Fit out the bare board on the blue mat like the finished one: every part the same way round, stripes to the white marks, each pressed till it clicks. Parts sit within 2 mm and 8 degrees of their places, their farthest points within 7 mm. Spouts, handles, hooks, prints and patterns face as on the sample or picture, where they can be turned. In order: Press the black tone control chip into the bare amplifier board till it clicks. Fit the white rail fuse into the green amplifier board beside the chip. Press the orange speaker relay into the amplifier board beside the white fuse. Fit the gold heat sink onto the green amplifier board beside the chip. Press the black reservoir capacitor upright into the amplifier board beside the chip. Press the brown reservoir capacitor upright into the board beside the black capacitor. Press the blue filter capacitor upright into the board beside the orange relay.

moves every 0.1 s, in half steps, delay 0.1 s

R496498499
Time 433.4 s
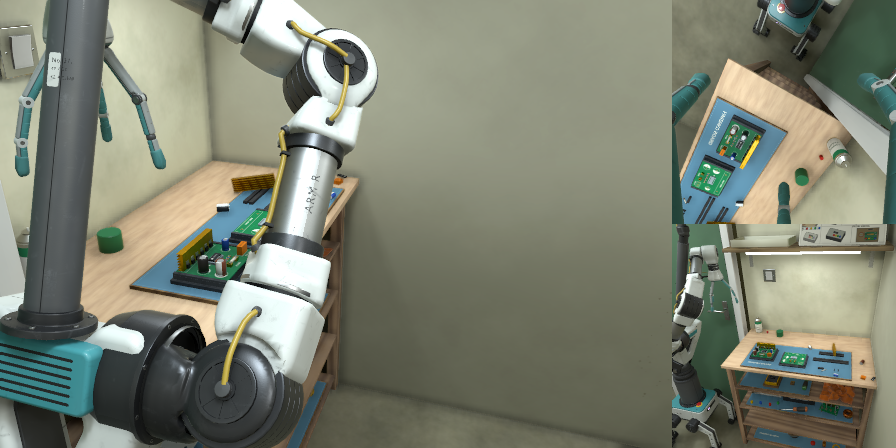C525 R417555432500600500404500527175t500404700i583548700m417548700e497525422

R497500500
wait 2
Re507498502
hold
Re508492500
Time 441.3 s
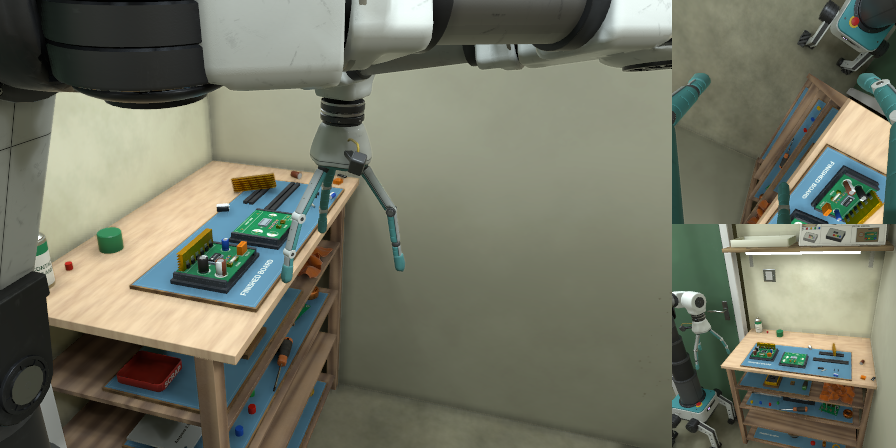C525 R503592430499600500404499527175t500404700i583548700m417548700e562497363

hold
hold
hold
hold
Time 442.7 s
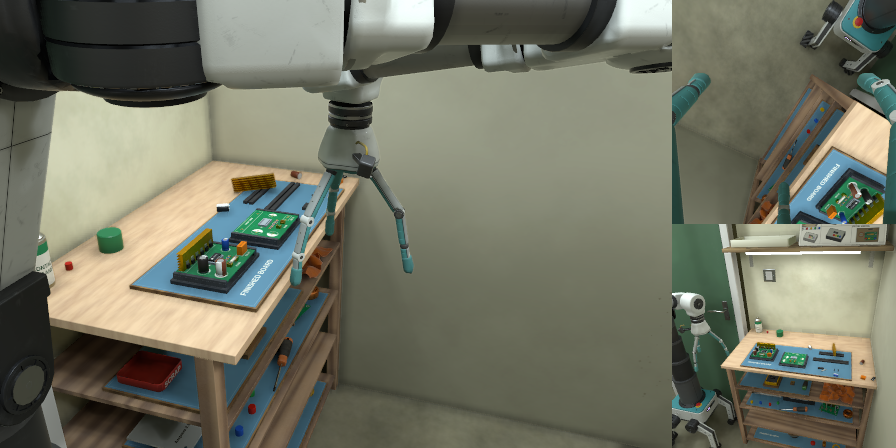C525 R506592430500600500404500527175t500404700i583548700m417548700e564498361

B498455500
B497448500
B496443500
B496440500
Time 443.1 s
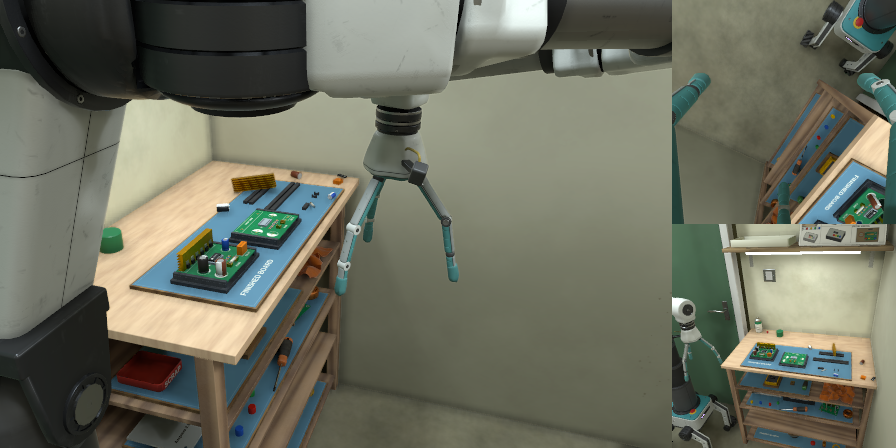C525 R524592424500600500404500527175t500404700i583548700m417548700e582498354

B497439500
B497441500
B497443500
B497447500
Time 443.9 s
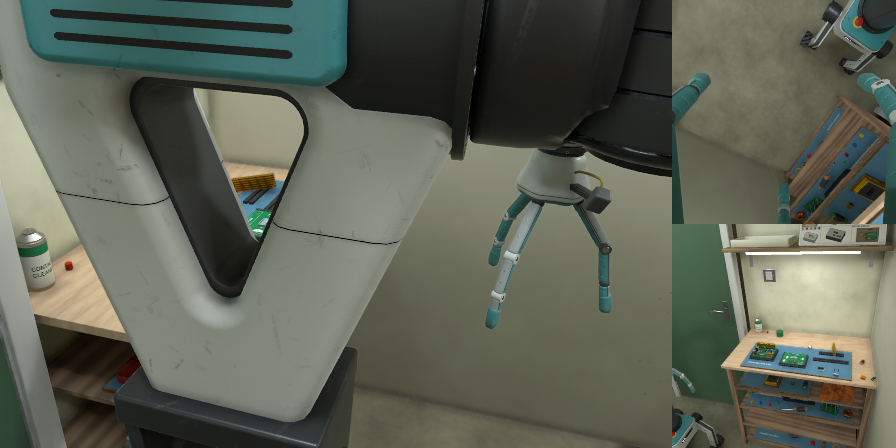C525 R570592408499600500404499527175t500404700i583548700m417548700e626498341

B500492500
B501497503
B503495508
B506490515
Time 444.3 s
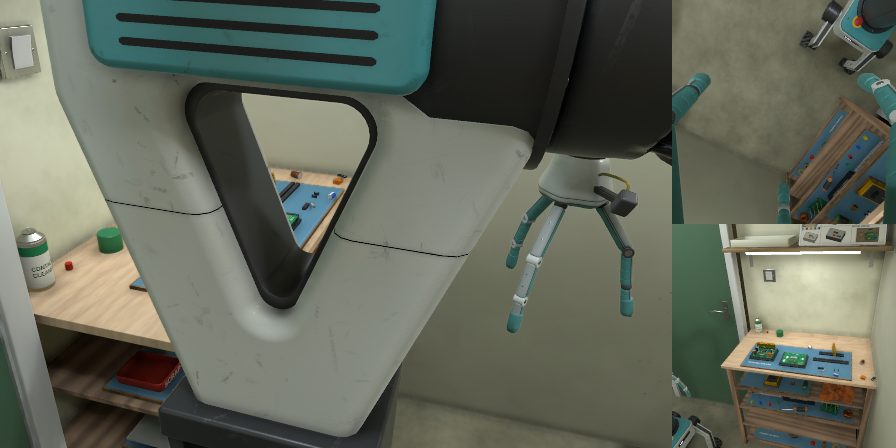C525 R574592406500600500404500527175t500404700i583548700m417548700e630497341

B510485523
B513481529
B515477535
B517474542
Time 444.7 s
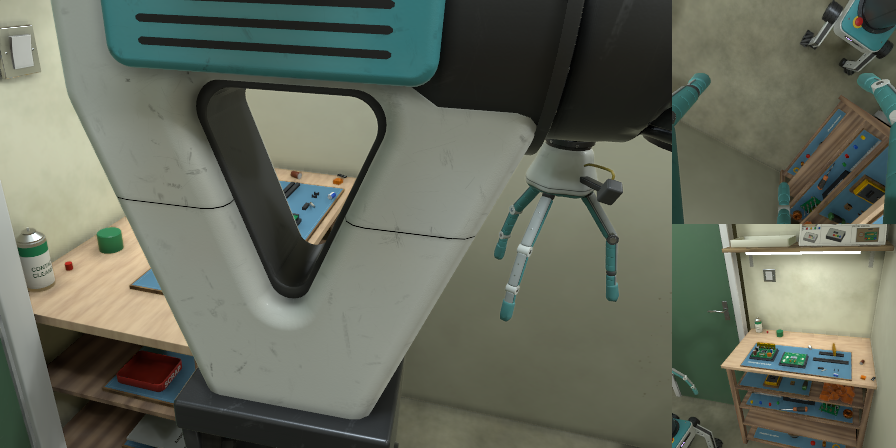C525 R573592414500600500402500521175t500404700i583548700m417548700e636498350

B520472548
B523469553
B526466558
B528463564
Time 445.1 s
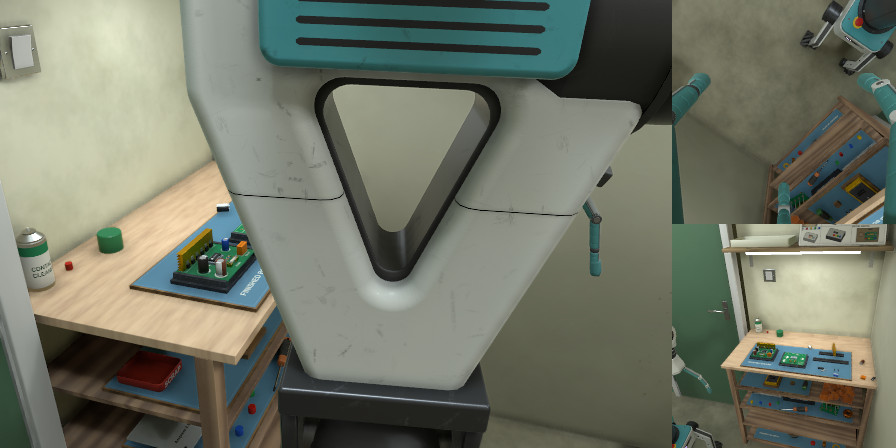C525 R573592433500600500400500505175t500404700i583548700m417548700e646498384

B530460568
B531458571
B533456575
B535454578
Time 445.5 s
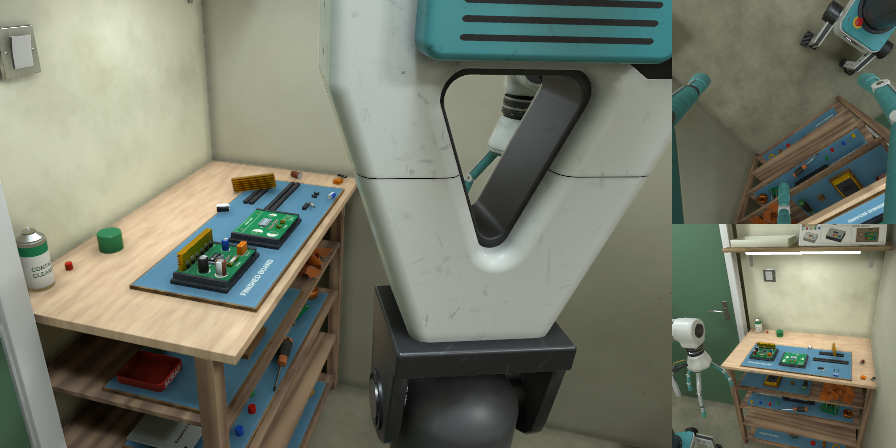C525 R569592453500600500401500486175t500404700i583548700m417548700e648498414

B536453580
B537452582
B537451584
B538451585
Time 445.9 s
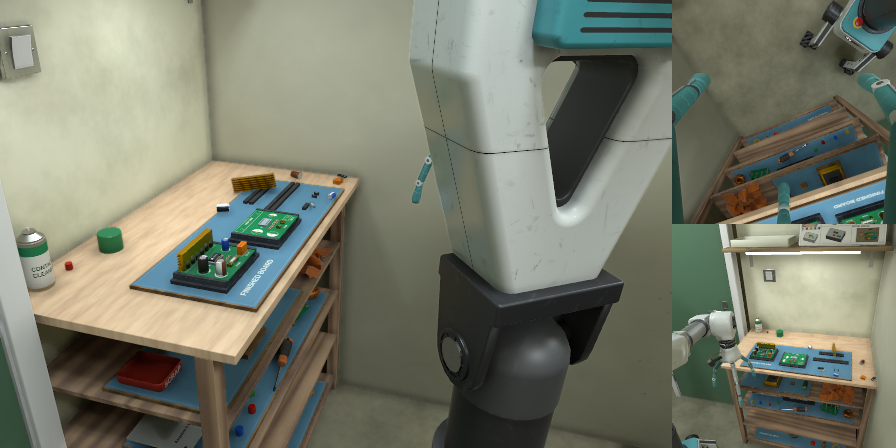C525 R557592479500600500407500463175t500404700i583548700m417548700e644498460

B538451584
B538451584
B537452583
B536452582
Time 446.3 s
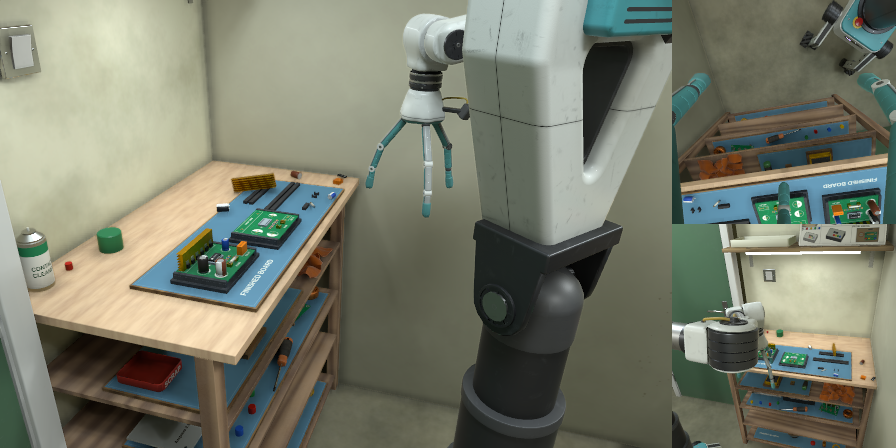C525 R538592502500600500420500441175t500404700i583548700m417548700e626498506

B535453580
B534455577
B533457574
B531459570
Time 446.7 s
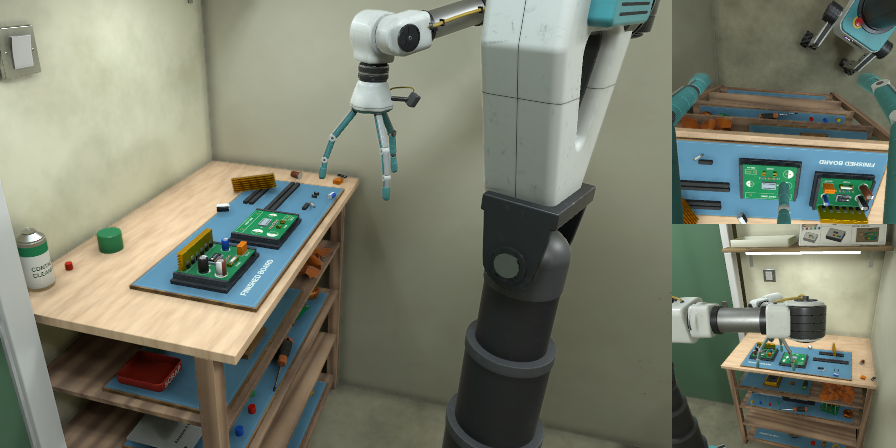C525 R516592519500600500436500423175t500404700i583548700m417548700e600498544

B529461566
B527463562
B525466557
B522469552
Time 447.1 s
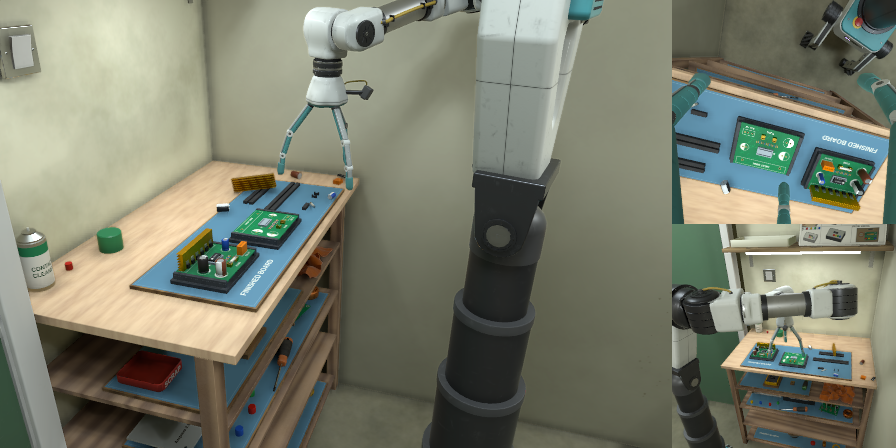C525 R494592528500600500453500412175t500404700i583548700m417548700e571497570

B519473546
B517476540
B514480533
B511484527
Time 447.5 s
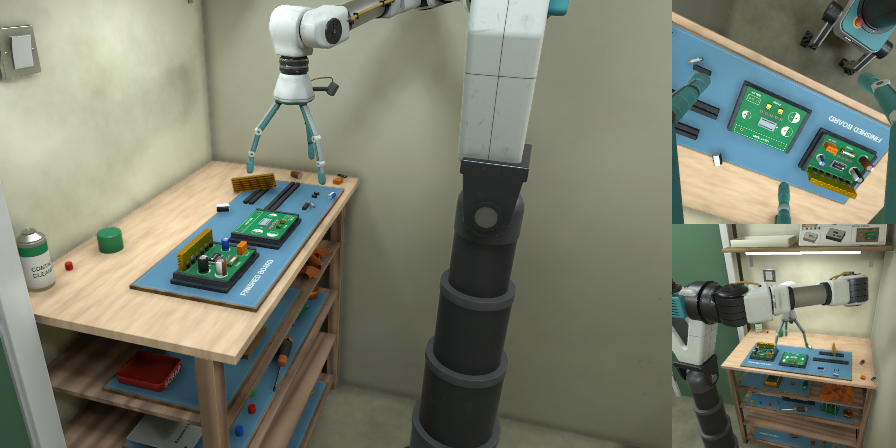C525 R478592532500600500466500406175t500404700i583548700m417548700e548497585

B508488521
B506491514
B503495507
hold
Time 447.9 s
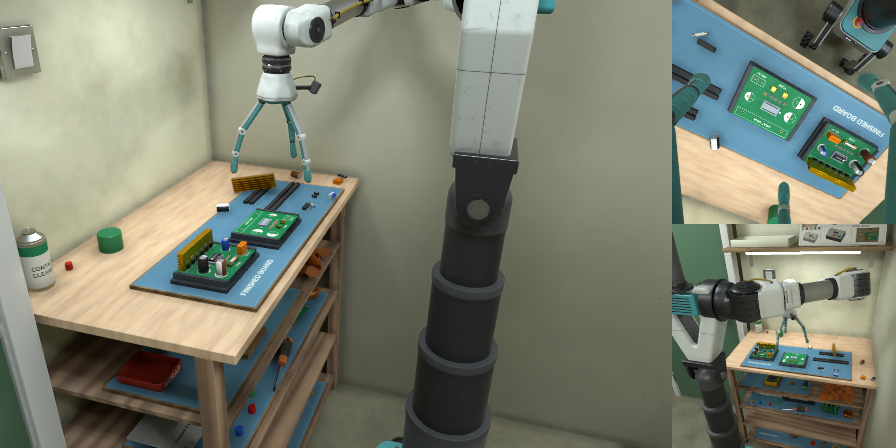C525 R469592533500600500473500404175t500404700i583548700m417548700e536497591

hold
hold
hold
hold
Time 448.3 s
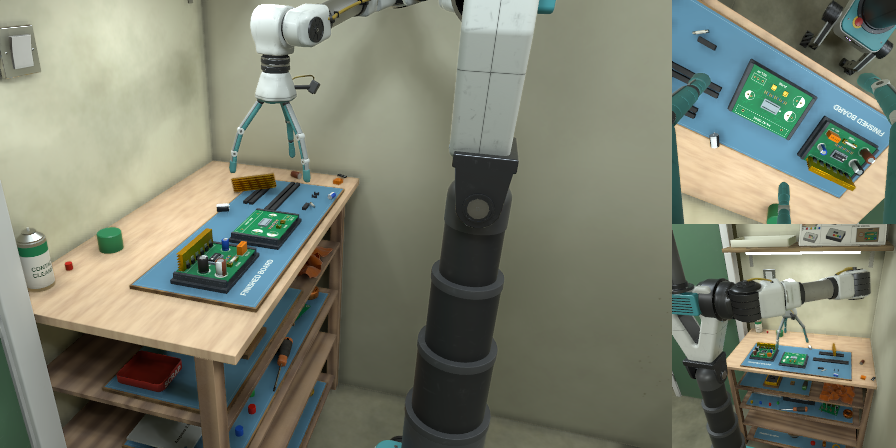C525 R470592533500600500473500404175t500404700i583548700m417548700e537498591

hold
hold
hold
R497502500499502499500
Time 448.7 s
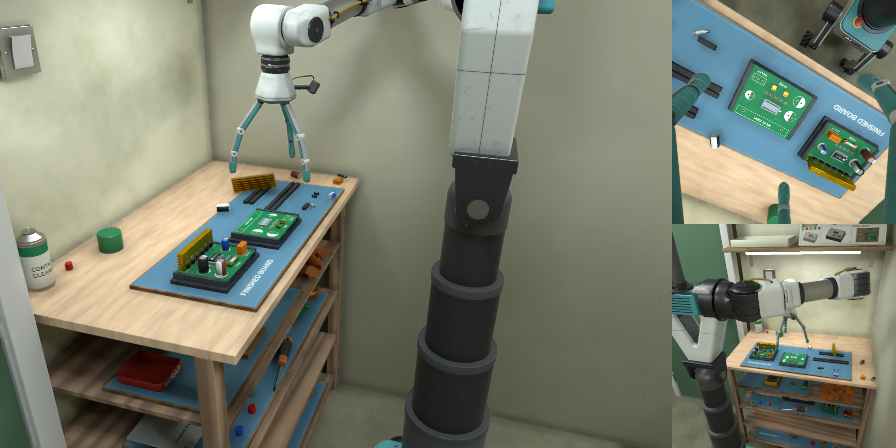C525 R470592533500600500473500404175t500404700i583548700m417548700e537498591

R477530505495508489500
R453560515489514477500
R435584519484518469500
R426592521484522466500
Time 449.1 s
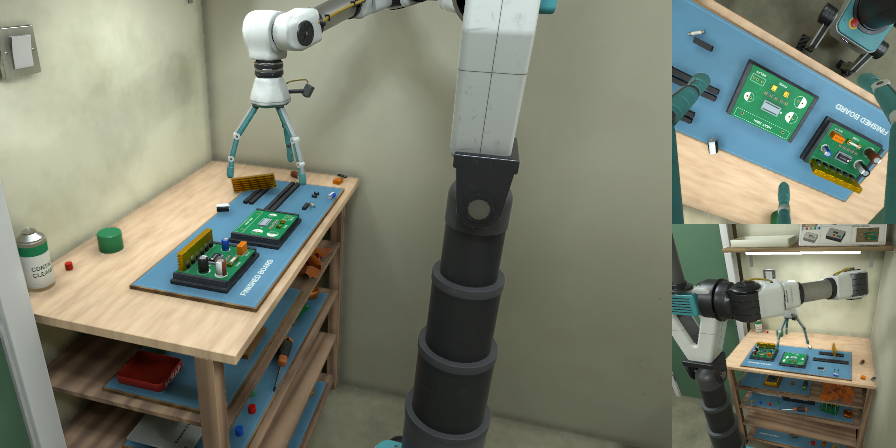C525 R467597534506600497469499405175t500404700i583548700m417548700e533499589

R429592521485522464500
R433586520488520467500
R455560513492514477500e430538451
R477530505
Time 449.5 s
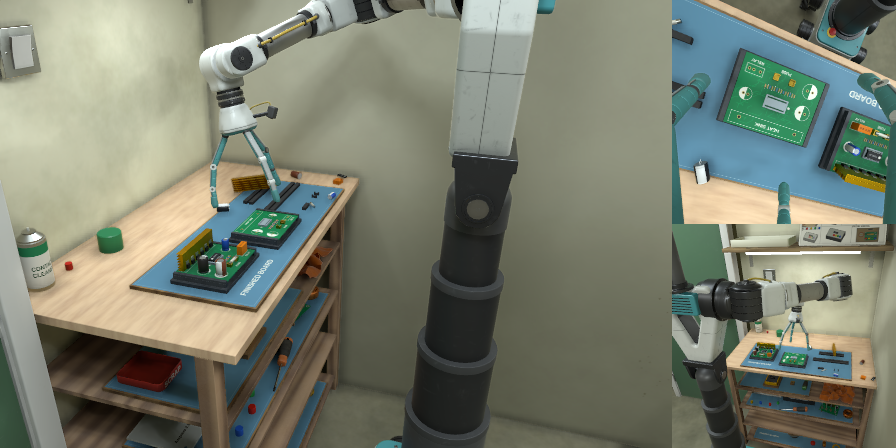C525 R455612538526595486457498410175t500404700i583548700m417548700e515507580

R496506501
hold
hold
hold
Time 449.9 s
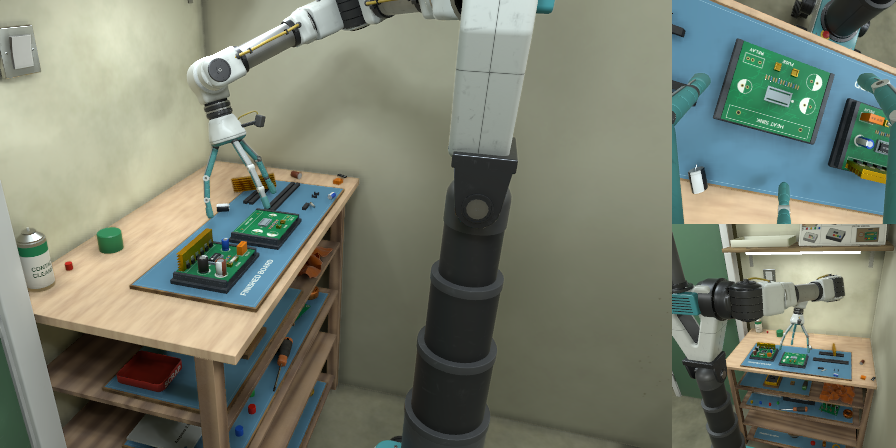C525 R453616538531594483454499411175t500404700i583548700m417548700e510509576

hold
R522496534501488501500
R541494569504478501500
R556494598506468503500
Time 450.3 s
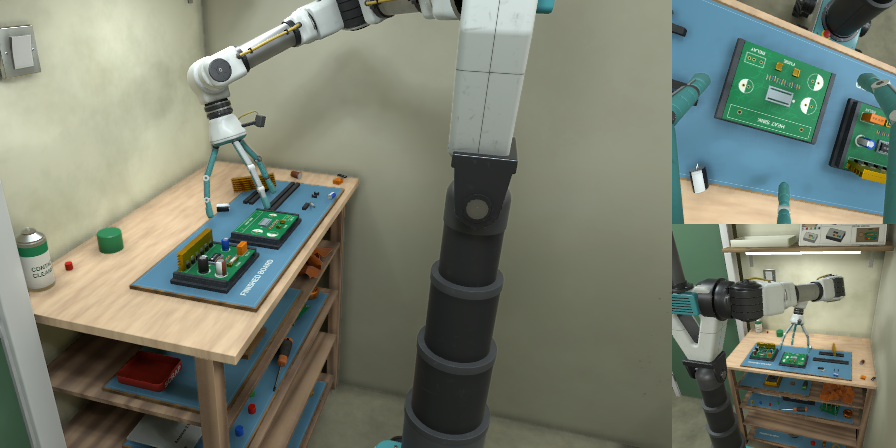C525 R454616542531594485457499410175t500404700i583548700m417548700e513509578

R562492604506466503500e559484538
R561492606507464502500e557486533
R562492604507464499500e558484531
R561492603506464497500e558488528
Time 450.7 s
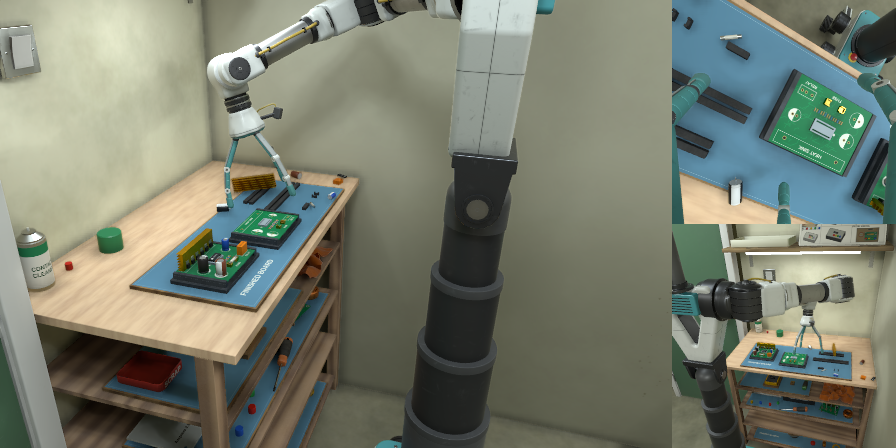C525 R463616558531595493474501403175t500404700i583548700m417548700e521507584

R562494604506466497500e552490525
R559492604506466497500
R562492604507466496500
R561492603506464494500
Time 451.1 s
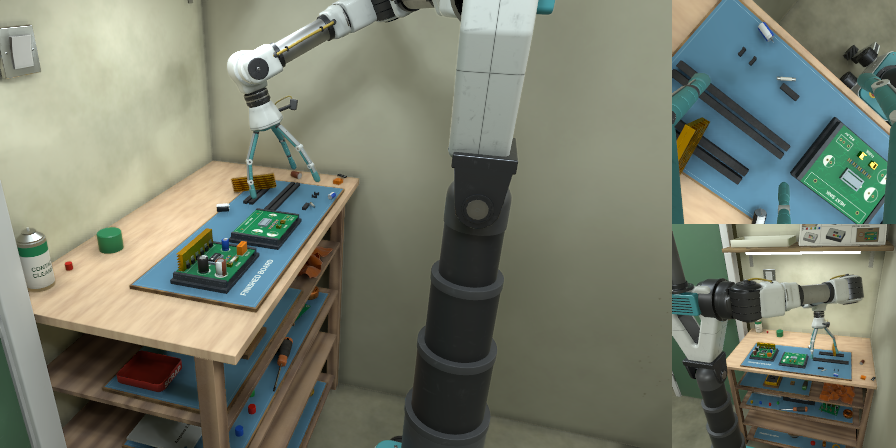C525 R473615578533594502494504400175t500404700i583548700m417548700e531505588

R562494604506464494500
R562494604506466494500
R562494604507466493500e549494514
R562492604506466492500e544490511
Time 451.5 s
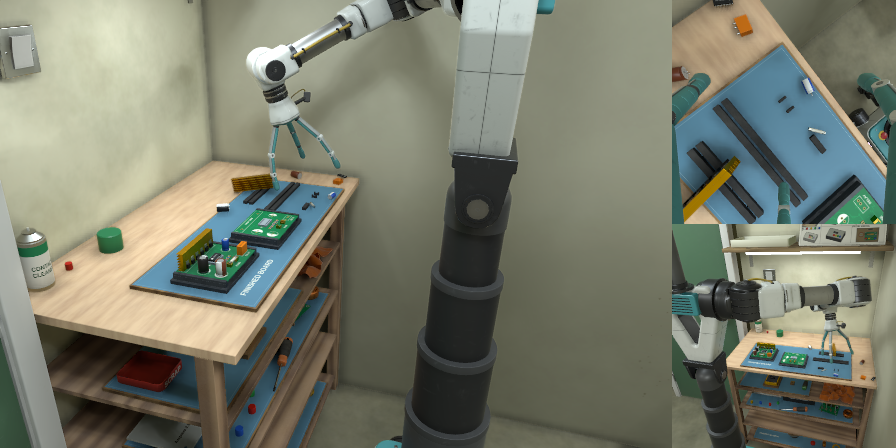C525 R483614597534593512516507401175t500404700i583548700m417548700e541504592

R556492598506468492500e539494509
R540494567503478494500
R522496534503488497500
hold
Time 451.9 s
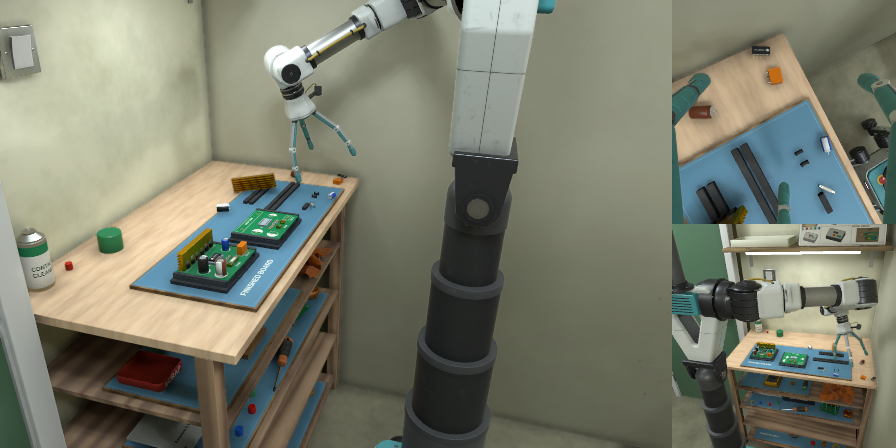C525 R493614614535591521534508406175t500404700i583548700m417548700e549503594

hold
hold
R503502497507508502500t500503500i498499500m502499500
R506506497514518503500t500508500i493496500m507496500
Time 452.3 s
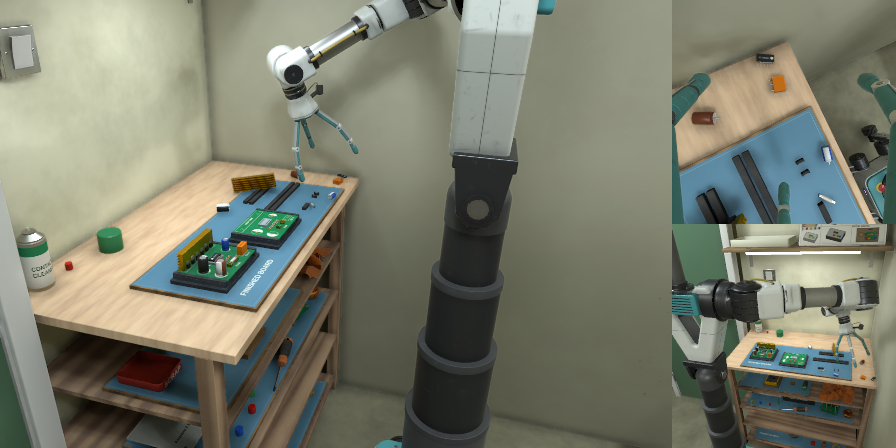C525 R493613616535591522536509407175t500404700i583548700m417548700e549503594

R509508497518524505500t500512500i490494500m510494500
R510508499518526505500t500511500i490494500m510494500
R510508502518526505500t500511500i491495500m509495500
R510510504518528505500t500511500i490495500m510495500
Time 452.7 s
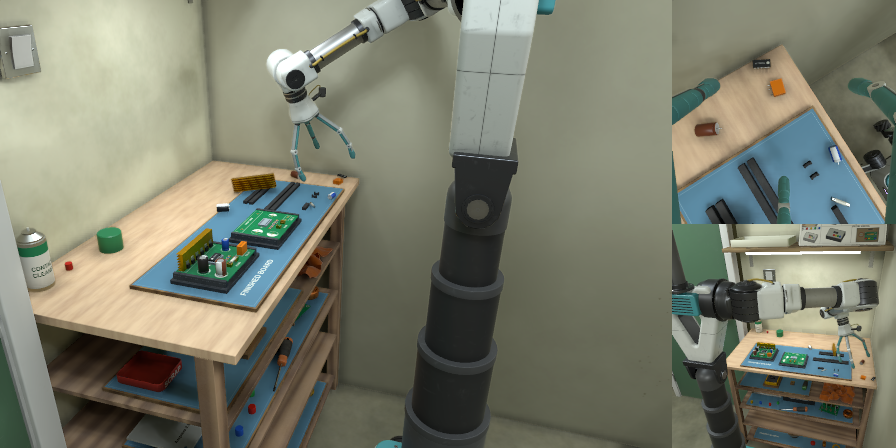C525 R494615616536590526524518405155t500416700i573542700m427542700e549504594

R510510507521526505500t500511500i491495500m509495500
R510510510521526505500t500511500i491494500m509494500
R511508511520526506500t500511500i491494500m509494500
R511508514521526507500t500511500i490494500m510494500
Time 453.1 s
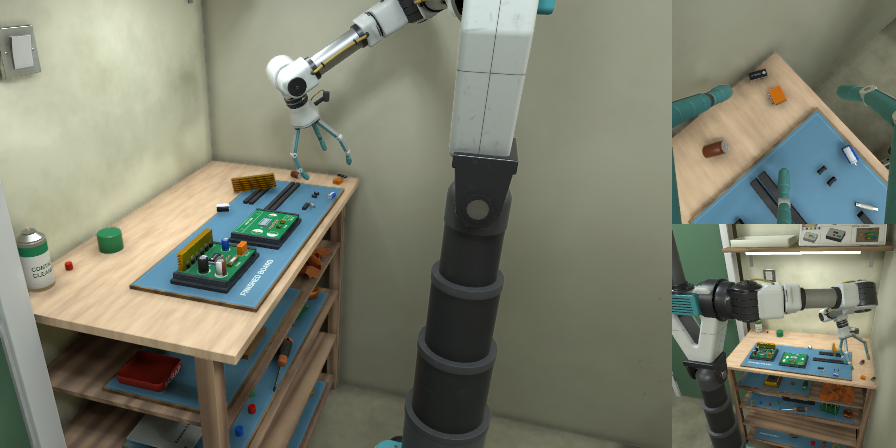C525 R496617618538588530508529405128t500431700i561535700m439535700e548506593

R514508514521526507500t500511500i490495500m510495500
R515510516521524507500t500511500i490495500m510495500
R514510517521524507500t500511500i490494500m510494500
R512510519520524509500t500512500i490494500m510494500
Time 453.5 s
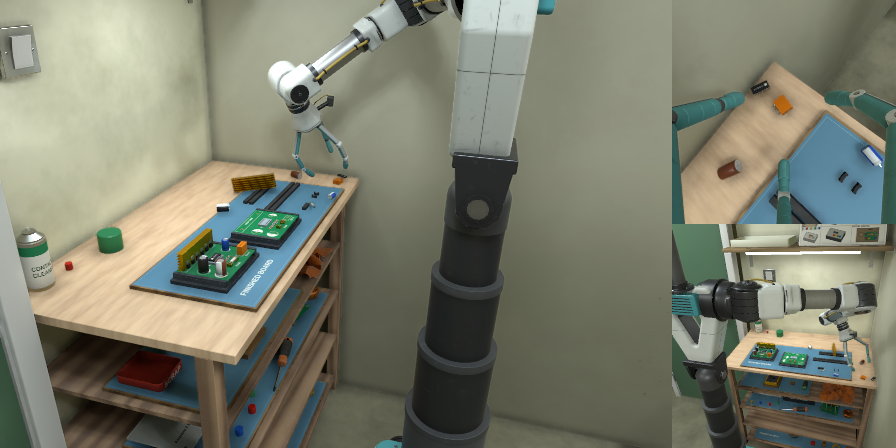C525 R498619622539585535492541409099t500445700i549528700m451528700e548507593

R512510519520524509500t500512500i490494500m510494500
R514508520520524509500t500512500i490494500m510494500
R515508521521524507500t500512500i489494500m511494500
R517508523521524507500t500512500i489494500m511494500e492506497
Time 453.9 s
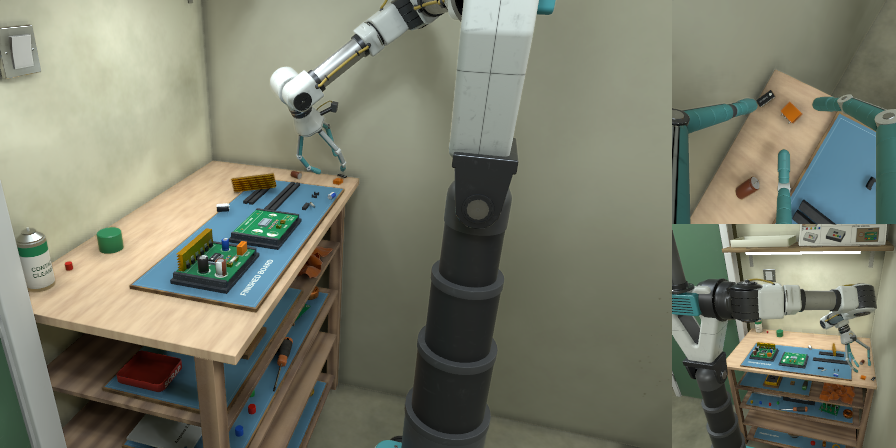C525 R500621626540583539475551418065t500463700i534520700m466520700e547509593

R517510526521524510500t500513500i489494500m511494500
R517508529521524510500t500513500i489494500m511494500
R518510530521524510500t500506500i489494500m511494500
R518512533521522510500t500506500i495497500m505497500
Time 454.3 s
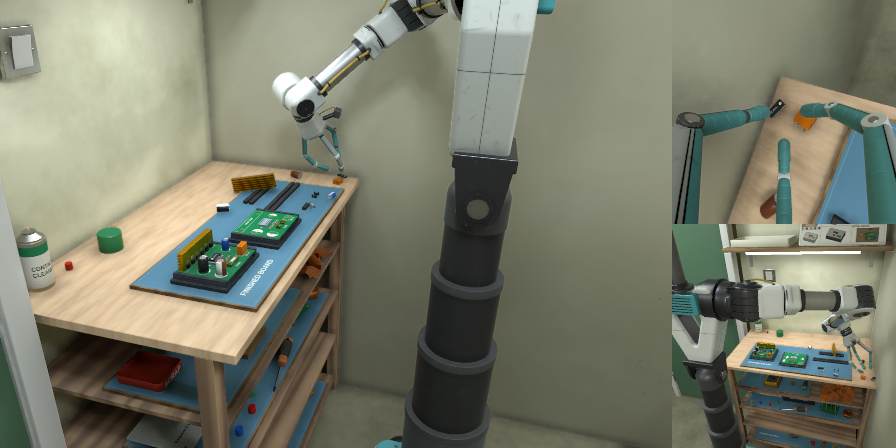C525 R503623631542580543461559429033t500479700i521512700m479512700e547510593

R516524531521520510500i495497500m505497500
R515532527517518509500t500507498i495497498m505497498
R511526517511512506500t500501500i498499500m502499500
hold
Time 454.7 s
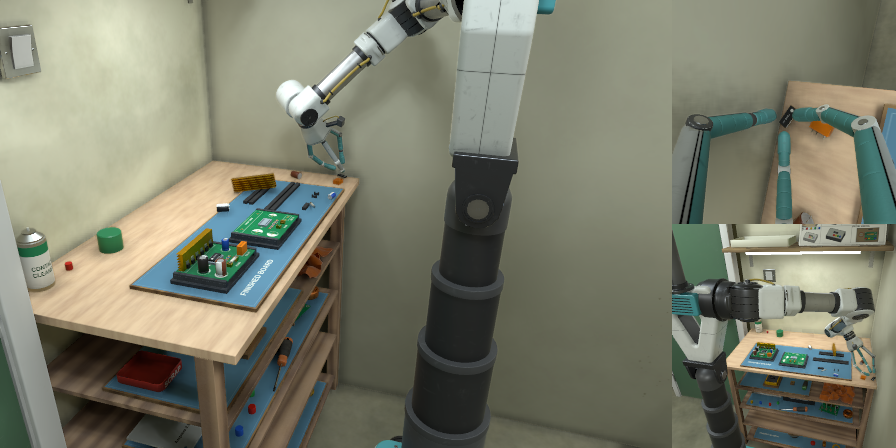C525 R505627637543577547451563440020t500484699i514509699m486508699e546513592

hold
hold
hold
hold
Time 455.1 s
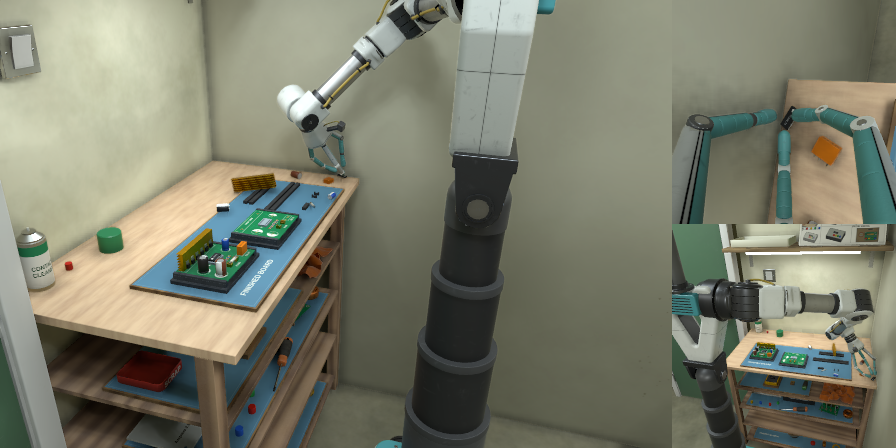C525 R506629638543577547448564443021t500484700i514509700m486509700e545514592

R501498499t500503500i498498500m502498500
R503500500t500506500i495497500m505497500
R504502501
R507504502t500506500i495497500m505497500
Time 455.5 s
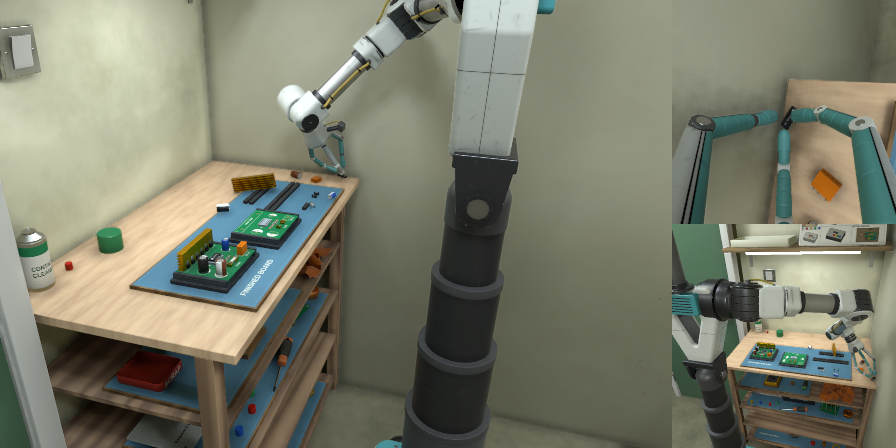C525 R506629638543577547448564443013t500488700i511506700m489506700e545514592

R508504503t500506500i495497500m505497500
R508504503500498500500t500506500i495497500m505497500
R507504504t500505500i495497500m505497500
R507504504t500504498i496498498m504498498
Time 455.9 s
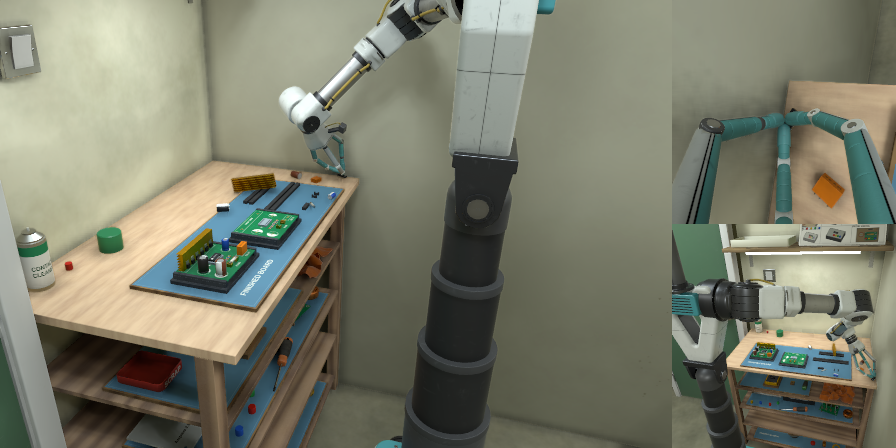C525 R507630639543577547449564443001t500494700i506504700m494504700e545514592

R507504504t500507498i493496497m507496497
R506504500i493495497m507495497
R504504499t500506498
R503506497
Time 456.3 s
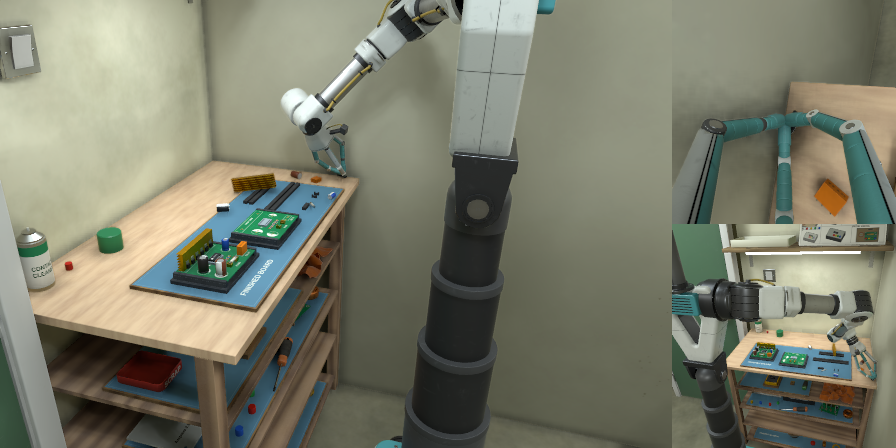C525 R508631640543577548449564443000t500496700i505504700m495504700e546515592

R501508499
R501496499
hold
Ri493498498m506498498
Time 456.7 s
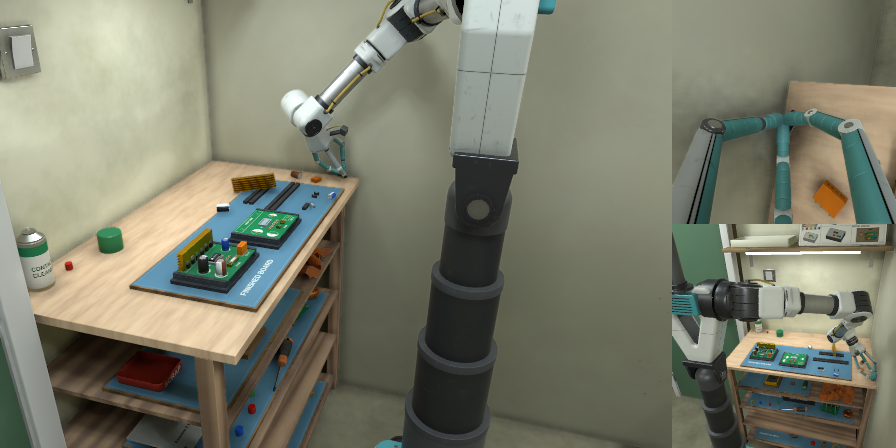C525 R508632640543577548449564443000t500494700i505502700m495502700e545516591

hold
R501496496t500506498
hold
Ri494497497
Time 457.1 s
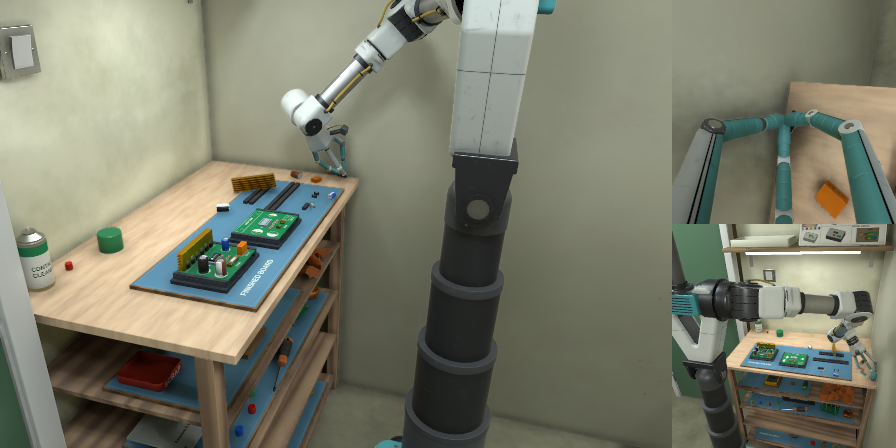C525 R508632640543577548449564443000t500495700i505503700m495503700e546515592

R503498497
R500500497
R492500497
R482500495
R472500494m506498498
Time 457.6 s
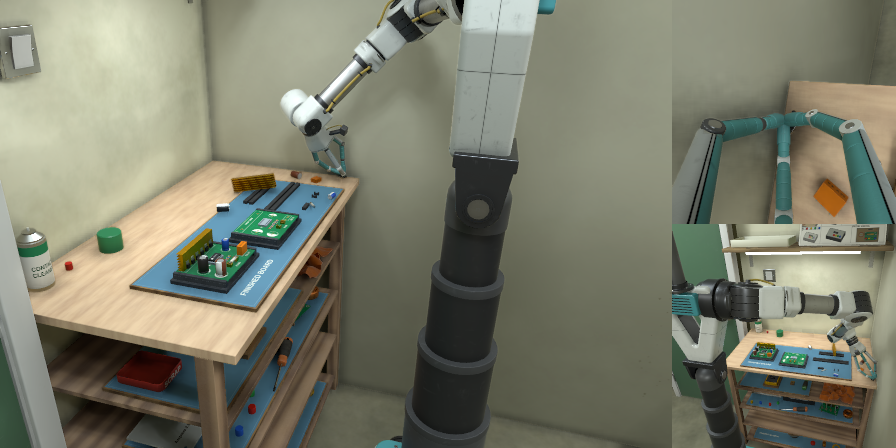C525 R507632640543577548449564443000t500495700i505503699m495502700e545515592

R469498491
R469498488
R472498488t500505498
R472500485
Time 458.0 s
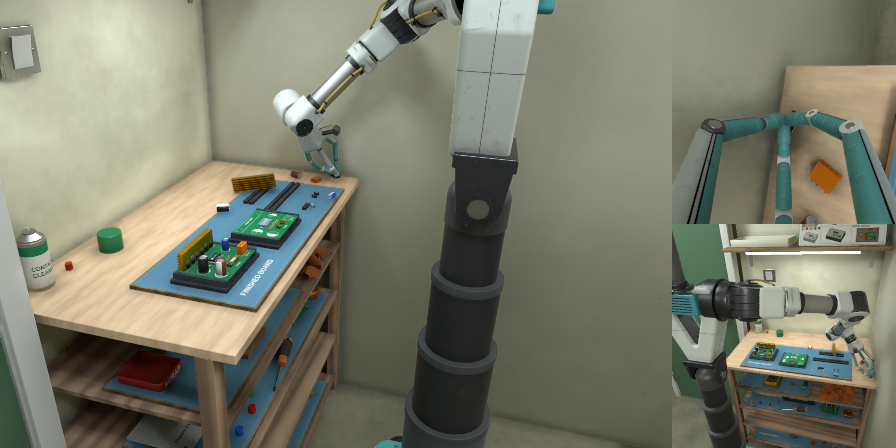C525 R501632639543577548449564443000t500495700i505503699m495502700e540517590

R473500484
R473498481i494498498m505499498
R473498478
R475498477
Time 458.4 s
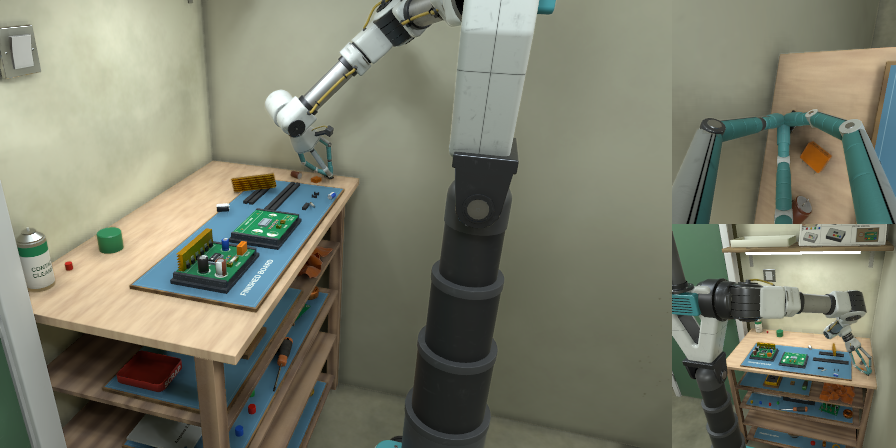C525 R497632637543577548449564443000t500494700i505503699m495502700e537518589

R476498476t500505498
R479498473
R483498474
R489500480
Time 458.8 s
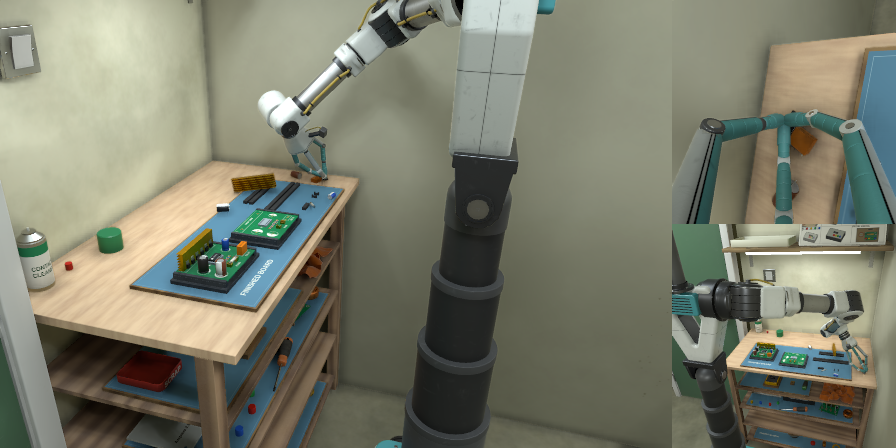C525 R493632633543577548449564443000t500495700i505503699m495503700e534519587

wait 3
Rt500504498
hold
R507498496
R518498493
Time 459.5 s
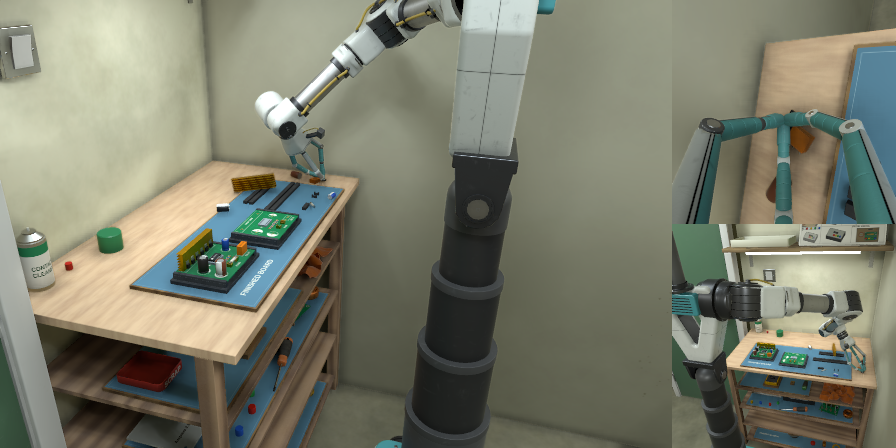C525 R492632631543577548449564443000t500494699i505502699m495502699e533519587

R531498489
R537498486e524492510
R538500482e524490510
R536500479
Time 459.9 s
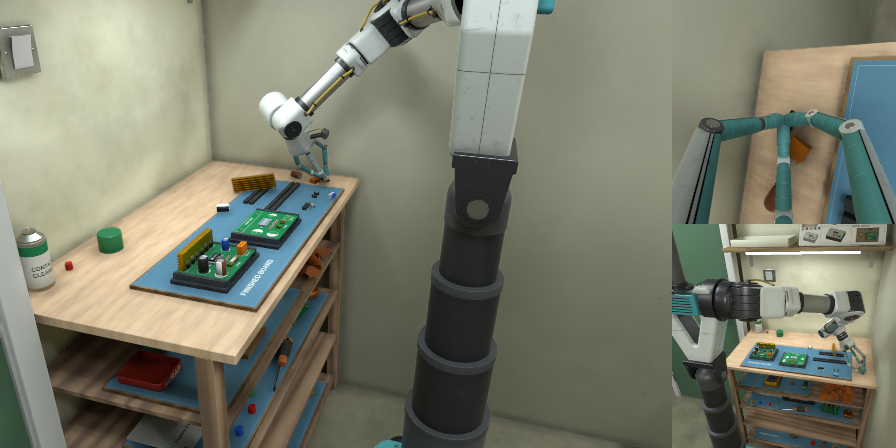C525 R495632630543577548449564443000t500494699i505503699m495503699e536518588

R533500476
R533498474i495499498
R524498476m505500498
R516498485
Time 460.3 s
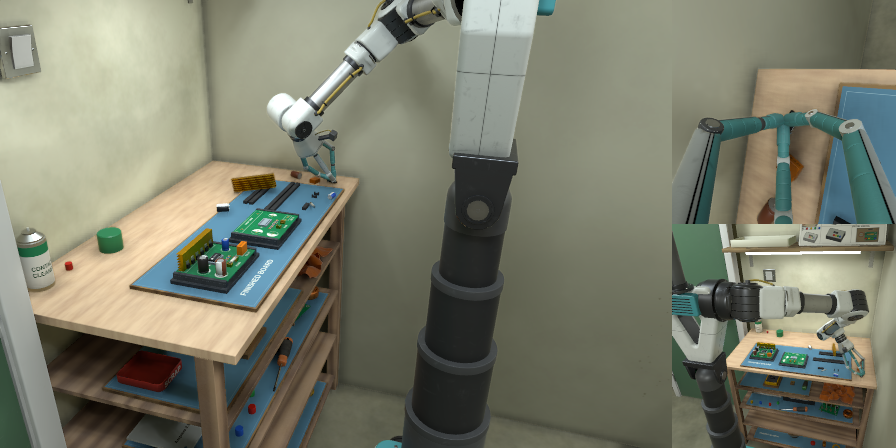C525 R501632627543577548449564443000t500494699i505502699m495502699e540516590

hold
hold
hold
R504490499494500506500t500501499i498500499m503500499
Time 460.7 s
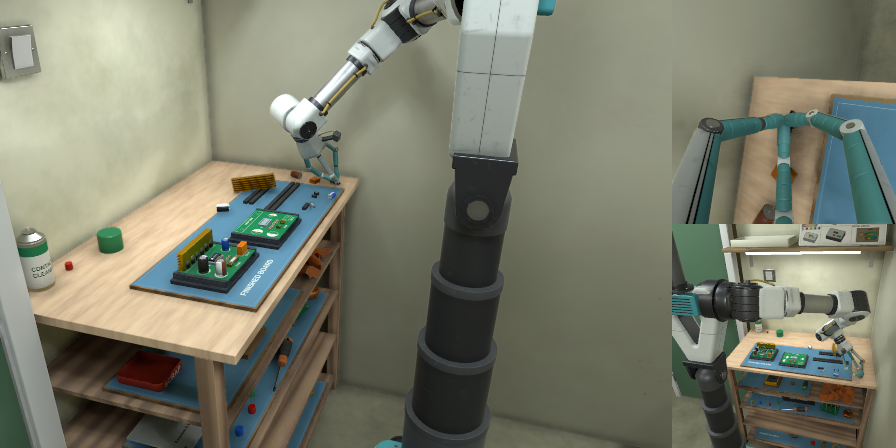C525 R502632625543577548449564443000t500494699i505503699m495503699e542516591

R507480502487500513500t500490500i508506500m492506500
R510476507478500521500t500477501i519512501m481512501
R513478510471500528500t500475501i521513501m478513501
R513484510468500531500i515508501m485509501
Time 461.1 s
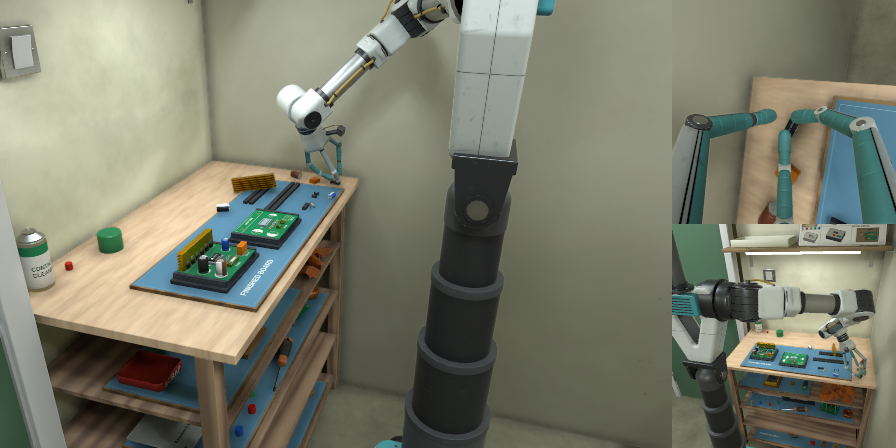C525 R503630625537584541445555437030t500478700i517511700m482511700e548513593

R513488510467500532500i506503500m494503500
R513490510466500533500t500499500m499500500
R514492512464500532500t500501500
R514492512464500532500i500499500
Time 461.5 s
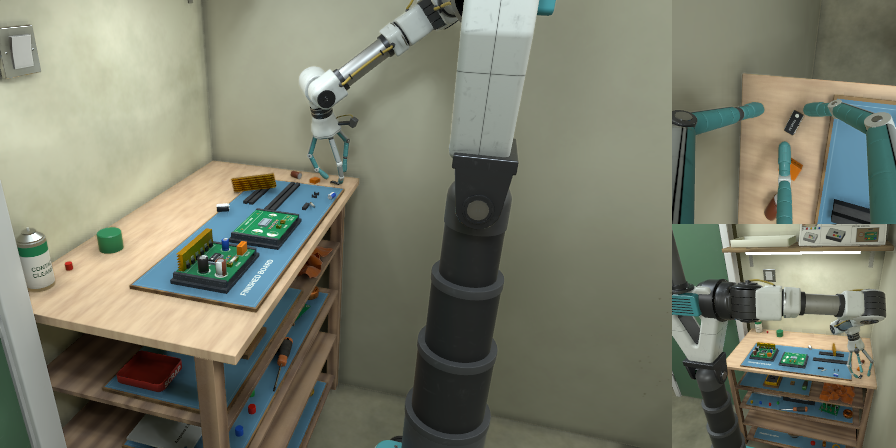C525 R504629626518596520436526428051t500468700i527517700m473517700e567508595

R513492510467500532500
R510494507477500522500m501499500
Rt500501500i499499500
R501496499
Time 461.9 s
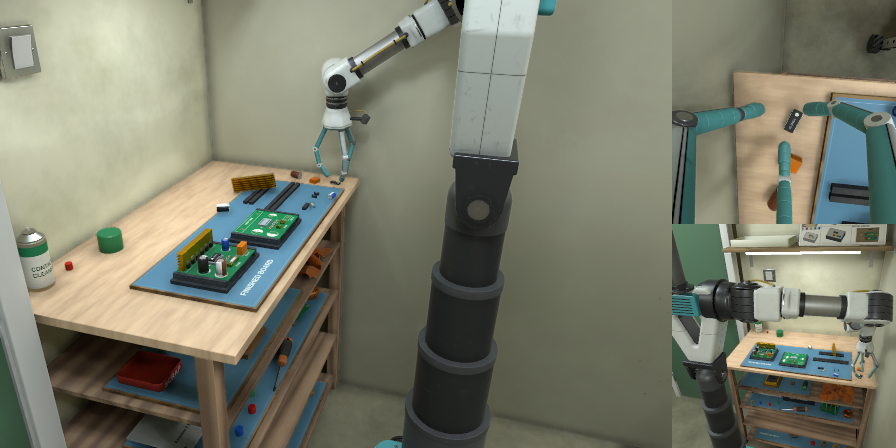C525 R505629627504600505434506425050t500469700i527516700m473516700e574506595

hold
hold
hold
R500504494500490500500
R499512496500480500500
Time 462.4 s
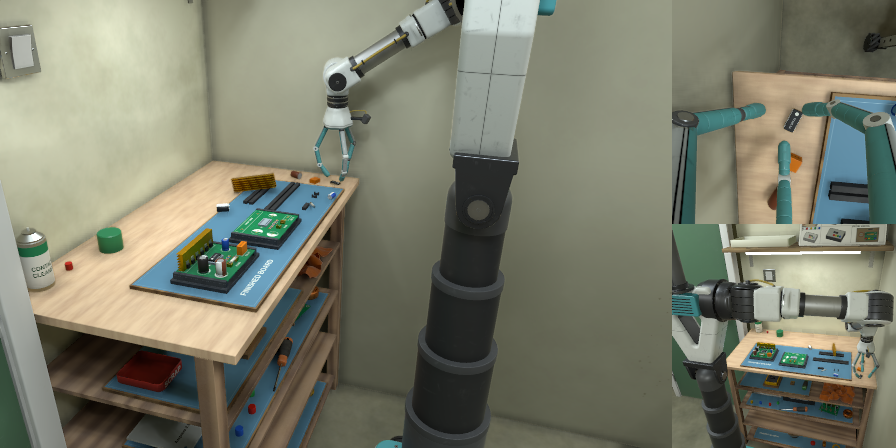C525 R504629627504600504434505425049t500469700i526515700m473516700e574506595

R499518496500482500500
R500520497
R503518497
R503514497
